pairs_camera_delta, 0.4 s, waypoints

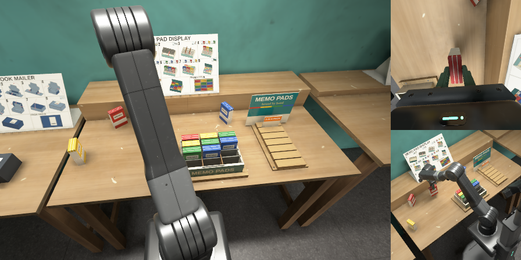R -211 -104 873, 0 71 71, -5 -71 71, 30. Base. Head -6 44. Camera 698, 0 -72 -70

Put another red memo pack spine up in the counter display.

position x=+124 y=+9 z=-90 rotation rx=+0.5 ry=-0.9 rz=-0.6 grip=-6 | base forward=+0 left=+0 turn_left=+0.0 | head pan=+0.1 tilt=+0.0
